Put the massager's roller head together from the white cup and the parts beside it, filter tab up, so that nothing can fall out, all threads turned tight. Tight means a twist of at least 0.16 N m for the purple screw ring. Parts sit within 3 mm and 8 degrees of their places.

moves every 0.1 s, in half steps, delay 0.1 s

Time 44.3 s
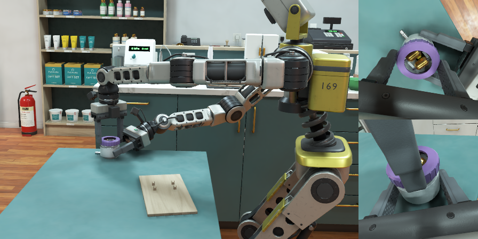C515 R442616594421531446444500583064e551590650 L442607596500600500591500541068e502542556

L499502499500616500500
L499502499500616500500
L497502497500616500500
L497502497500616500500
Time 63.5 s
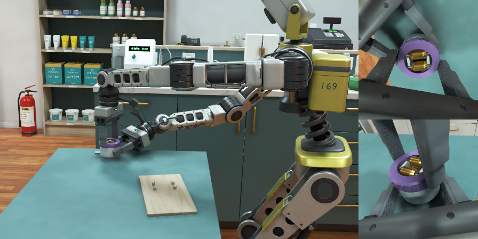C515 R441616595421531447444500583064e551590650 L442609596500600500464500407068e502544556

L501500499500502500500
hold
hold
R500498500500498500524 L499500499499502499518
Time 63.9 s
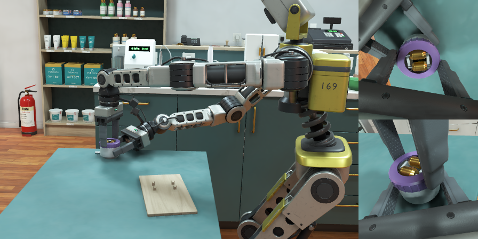C515 R441616594421531447444500583064e551590650 L442609595500600500464500407068e502544555

hold
hold
hold
R507498504 L501490501
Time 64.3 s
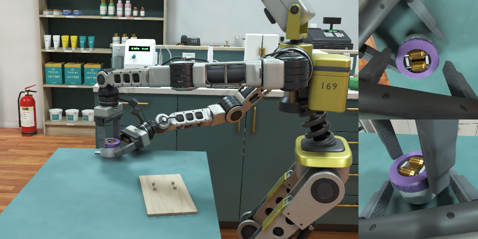C515 R441615595422531446444500583088e551590651 L442609595500600499463500407086e502544556

R517494511 L501476501
R534488522 L503454500
R550476532 L508432497
R560466542499500499509 L518416493501500501511e495444453
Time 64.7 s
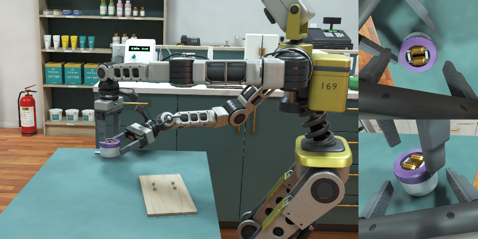C515 R447613598422531446443500582088e555594654 L443602595500600499463500407086e502541555

R560452542 L532412487e498438436
R551452534500500500503 L537426486500500500503
R536464524 L530450490
R518480513 L517472494
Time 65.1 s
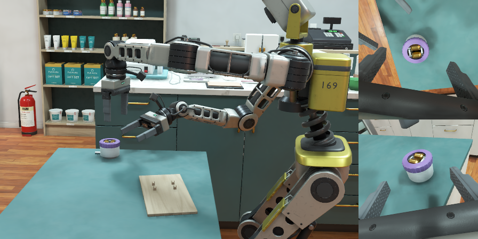C515 R459604606422531446444501583100e567601661 L449585593499600500463499407100e501530543

R507492504
hold
hold
hold
hold
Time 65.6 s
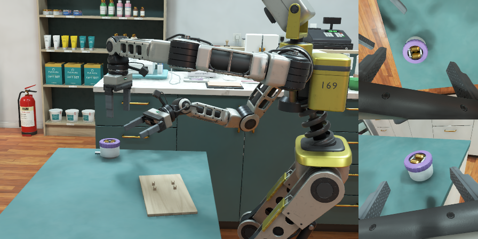C515 R460602607422531446444501583100e569602663 L450582592500600500463500407100e501528541

hold
R499498499
hold
hold
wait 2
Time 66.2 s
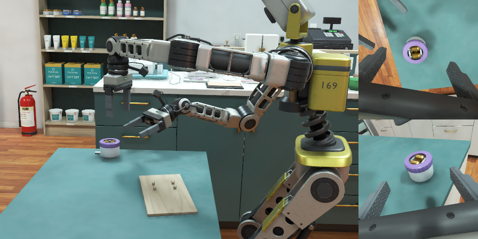C515 R460602607422531446444501583100e568602663 L450582592500600500463500407100e501528541

hold
hold
hold
hold
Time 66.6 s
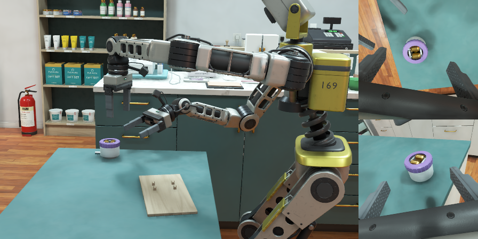C515 R460602607422531446444501583100e568602663 L450582592500600500463500407100e501528541

hold
hold
hold
hold
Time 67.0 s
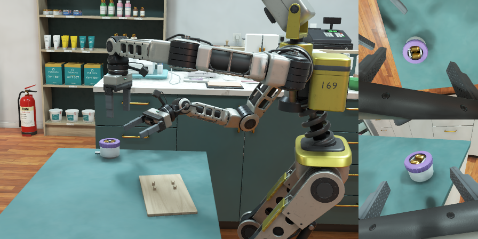C515 R460602607422531446444501583100e568602663 L450582592500600500463500407100e501528541

done
